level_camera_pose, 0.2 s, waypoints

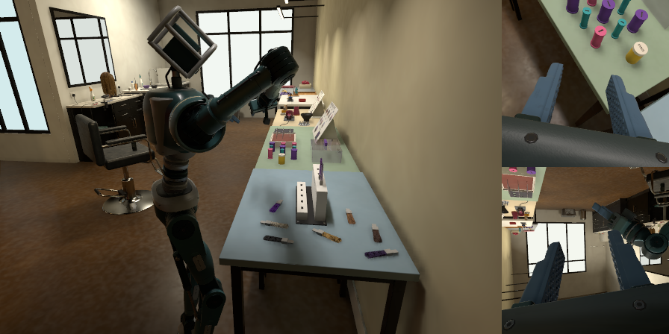R 28 235 1313, -19 47 86, -94 17 -30, 44. L -102 351 1688, 58 62 53, 68 0 -74, 44. Base. Camera 619, -1 36 93, 100 2 0
R507559578481547586406517470044 L474588672558562553568500426044 B500500500

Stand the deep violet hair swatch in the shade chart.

R517555580490538592401499490044
